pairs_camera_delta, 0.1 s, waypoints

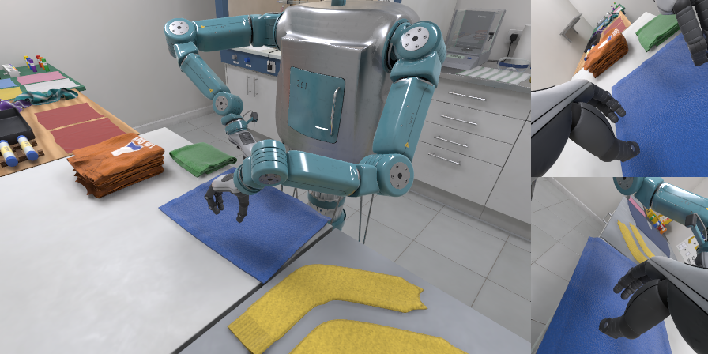R -33 3 887, 4 88 47, 52 38 -76, 45, tips 15 17 125, 21 77 125, 4 77 125. L -87 84 735, -7 80 60, 85 37 -39, 45, tips 15 -17 125, 21 -77 126, 4 -77 125. Base. Camera 1364, 0 -84 -54

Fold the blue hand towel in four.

R: position x=+12 y=+2 z=+3 rotation rx=+0.9 ry=-3.6 rz=-1.7 grip=-1 thumb thumb_x=+0 thumb_y=+0 thumb_z=+0 index index_x=+0 index_y=+0 index_z=+0 middle middle_x=+0 middle_y=-1 middle_z=+0 | L: position x=-9 y=+5 z=+5 rotation rx=+0.3 ry=-1.4 rz=-0.2 grip=+1 thumb thumb_x=+0 thumb_y=+1 thumb_z=+0 index index_x=+0 index_y=+0 index_z=+0 middle middle_x=+0 middle_y=+0 middle_z=+0 | base forward=+0 left=+0 turn_left=+0.0
